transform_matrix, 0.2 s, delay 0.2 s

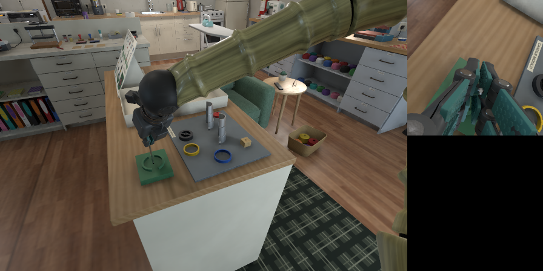R 601 46 125, 53 27 -81, 44 -90 0, 4. Camera 111 -18 475, 78 -17 -60, -21 -98 0
matrix: 0.723 0.444 0.529 0.601 0.356 -0.896 0.266 0.046 0.592 -0.004 -0.806 0.125; gripper: 0.004

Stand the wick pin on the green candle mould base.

matrix: 0.722 0.443 0.532 0.602 0.354 -0.896 0.266 0.046 0.594 -0.004 -0.804 0.116; gripper: 0.000
